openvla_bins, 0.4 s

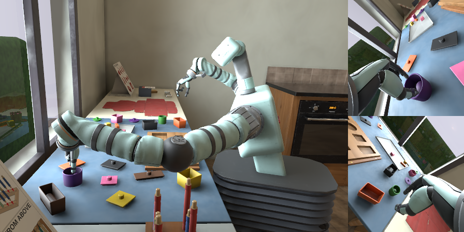R 48 -122 1511, -6 96 26, -97 1 -24, 18, tips 13 18 104, 12 61 105, 6 36 62. L -325 161 835, -9 94 34, 47 34 -81, 19, tips 12 -18 104, 13 -61 105, 5 -37 60. Base. Camera 1247, 5 -96 -26

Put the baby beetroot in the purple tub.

128 128 128 128 128 128 57 128 128 128 128 128 128 128 128 128 128 119 126 128 128 128 63 128 128 128 128 128 128 128 128 128 128 128 128
